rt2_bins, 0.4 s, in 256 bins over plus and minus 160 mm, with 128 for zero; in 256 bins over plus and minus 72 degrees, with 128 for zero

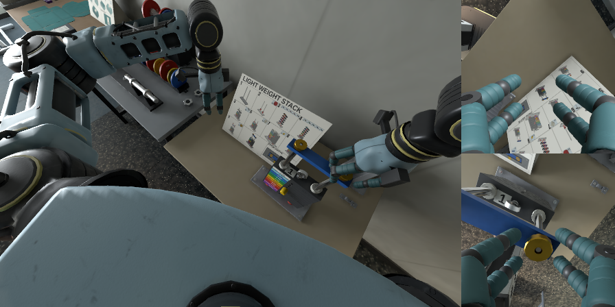R 315 -192 369, 0 0 -100, 11 -99 0, 36, tips 19 -26 131, 19 26 131, -19 26 131, -19 -27 131. L 443 201 328, 0 1 -100, 91 41 0, 37, tips 19 27 131, 19 -26 131, -19 -27 131, -19 26 131. Base. Camera 112 21 713, 42 15 -90, 34 -94 0

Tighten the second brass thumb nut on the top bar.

0 140 123 151 128 127 128 172 128 128 128 128 128 128 128 128 128 128 128 128 128 128 128 128 128 128 172 128 128 128 128 128 128 128 128 128 128 128 128 128 128 128
